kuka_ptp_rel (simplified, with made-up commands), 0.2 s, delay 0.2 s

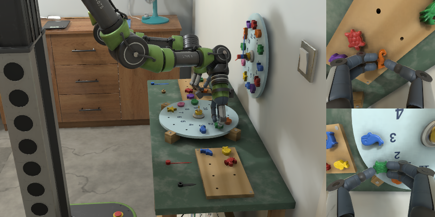R joints -23 23 60 -40 -100 -67, 553 -102 54, 0 -7 -100, 0 100 -7, 22, tips 0 -19 130, 12 20 131, -12 19 131. L joints 1 5 78 -32 -51 -130, 558 283 23, 5 4 -100, 79 61 7, 13, tips 0 16 128, 12 -14 130, -12 -15 130. Torso joints 746. Base. Camera 277 -1315 728, 6 89 -44, 100 -7 -1

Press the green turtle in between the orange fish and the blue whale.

R: PTP_REL {A1 -0.01, A2 -0.10, A3 0.13, A4 -0.01, A5 -0.02, A6 0.00}
R: GRIP(7.0)
L: PTP_REL {A1 0.01, A2 -0.04, A3 0.06, A4 0.02, A5 0.00, A6 -0.02}
L: GRIP(15.4)
